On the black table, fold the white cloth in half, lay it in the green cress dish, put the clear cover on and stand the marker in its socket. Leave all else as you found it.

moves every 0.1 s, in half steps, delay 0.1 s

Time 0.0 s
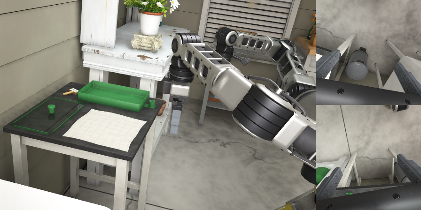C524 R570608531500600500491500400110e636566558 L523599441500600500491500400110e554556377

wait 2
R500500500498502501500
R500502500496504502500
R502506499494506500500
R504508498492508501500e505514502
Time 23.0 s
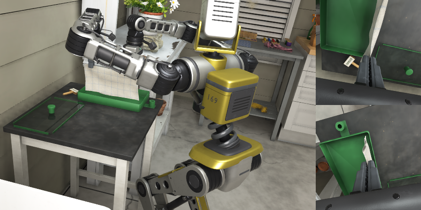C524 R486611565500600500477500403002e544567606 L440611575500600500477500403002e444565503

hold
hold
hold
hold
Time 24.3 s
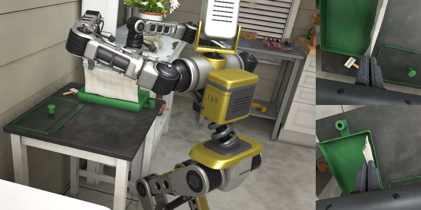C524 R486616567500600500477500403002e544569608 L440616577500600500478500403002e444567505

R503562523 L503560523
R506558530 L506556530
R510550539 L508550540
R513544551 L510546550
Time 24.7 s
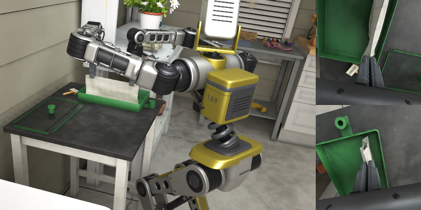C524 R487628573500600500477500403002e547576613 L441628584500600500477500403002e444572511

R512542554 L512542554
R512542554e525516529 L511542552
R512544549 L511544547
R510544546 L510544546
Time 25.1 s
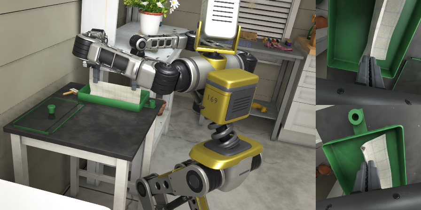C524 R489637584500600500477500403002e552581619 L444638594500600500477500403002e446576523

R509542542 L510542544
R509536537 L507536538
R507528527 L507526527
R505518517500498500524 L503518518500500500524
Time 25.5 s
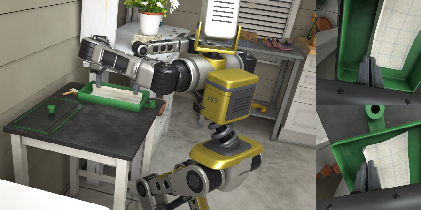C524 R491645592500600500477500403002e556585623 L446645602500600500478500403002e449580531

R502506510 L501508508
hold
hold
hold
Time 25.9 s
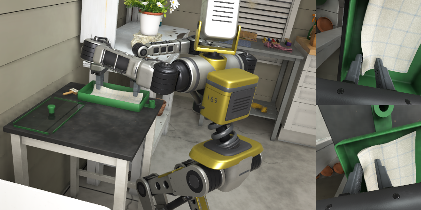C524 R491646593500600500478500403026e557586623 L446646604500600500478500403026e450581532

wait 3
R500490500 L500488500e502484499
R502476499 L499476498e500482496
R507456501 L496462491e496480486
R515440505500502500503 L489456479500500500503
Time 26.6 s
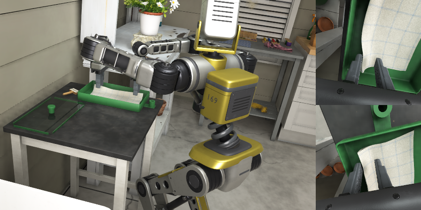C524 R492643593500600500478500403026e557583624 L446643603500600500477500403026e450578531

R527424508 L476452458
R542418513501502502508 L466456434500502500507
R560420518503504503500e557452528 L454468411500508500500
R575426525504508505507 L448480396500514500508
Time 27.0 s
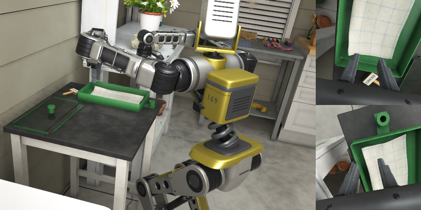C524 R499627595499600500476500403037e566574628 L440633592500600501476500403036e445574518

R583438528504514509500 L442490388498520501500
R589448530505520513508 L441494386498524501508
R591454531506522515500 L441498386499528498500
R592454533507524517508 L441498386499532498508e502512402
